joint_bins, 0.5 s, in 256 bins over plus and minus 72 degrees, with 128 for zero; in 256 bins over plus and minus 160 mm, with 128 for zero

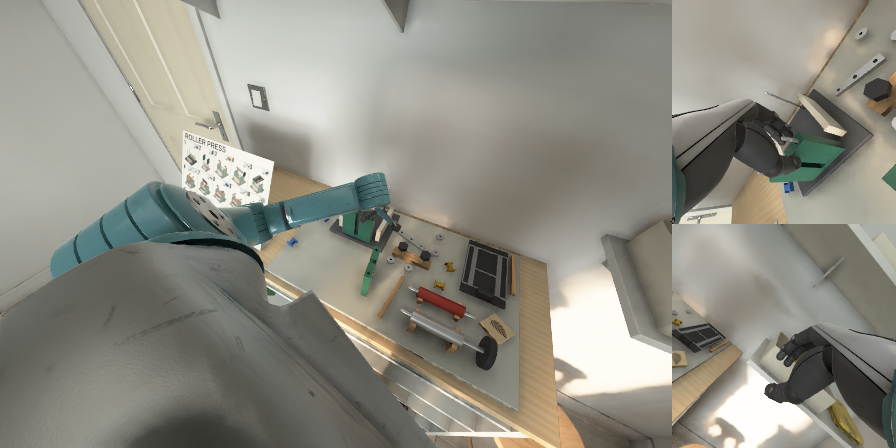R joints 4 51 12 131 60 -58 5, 449 -291 1183, 43 20 -88, 80 37 47, 40, tips 15 19 124, 24 74 126, 6 74 125. L joints 22 44 -25 113 8 -94 43, 457 386 1018, -7 30 -95, -93 -37 -4, 29, tips 15 -25 124, 24 -68 125, 7 -69 126. Torso joints 445. Base. Head 51 47. Camera 80 62 1502, 43 53 -73, 78 -62 0

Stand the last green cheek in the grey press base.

128 128 128 128 128 128 128 107 128 128 128 128 128 128 128 128 128 130 128 129 130 129 125 127 78 128 128 128 128 128 128 128 128 128 128 128 128 128 128 128
